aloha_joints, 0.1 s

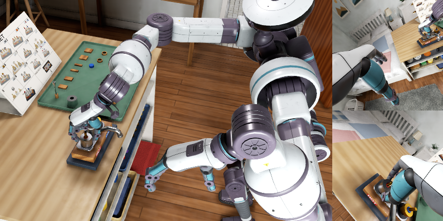R joints 123 -2 -89 76 55 -77 71, 798 308 941, 0 0 -100, 98 19 0, 29, tips 21 24 153, 22 91 155, 9 55 79. L joints 15 78 72 104 87 -108 3, 451 679 1228, 1 0 -100, -100 0 -1, 119, tips 21 14 152, 30 -130 154, 6 -130 154. Torso joints 352. Camera 505 1171 1927, 0 -73 -68, -100 -6 6
[0.265, 1.362, 1.256, 1.818, 1.524, -1.877, 0.054, 1.00, 0.021, 0.014, 0.152, 0.030, -0.130, 0.154, 0.006, -0.130, 0.154, 2.143, -0.032, -1.552, 1.333, 0.964, -1.352, 1.240, 0.24, 0.021, 0.024, 0.153, 0.022, 0.091, 0.155, 0.009, 0.055, 0.079, 0.352]

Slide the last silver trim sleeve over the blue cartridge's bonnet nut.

[0.265, 1.362, 1.256, 1.818, 1.524, -1.877, 0.054, 1.00, 0.021, 0.014, 0.152, 0.030, -0.130, 0.154, 0.006, -0.130, 0.154, 2.143, -0.033, -1.552, 1.333, 0.964, -1.352, 1.240, 0.31, 0.021, 0.018, 0.153, 0.021, 0.097, 0.155, 0.009, 0.054, 0.089, 0.352]
